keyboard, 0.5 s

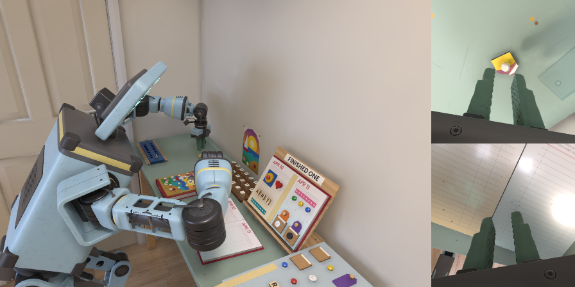R -6 687 885, 0 100 0, 83 0 -55, 21. L -72 714 1472, -1 100 0, 58 1 82, 21. Base. Camera 769, 0 42 91, 100 -1 0

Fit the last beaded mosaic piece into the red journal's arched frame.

L> d1 f9 w2
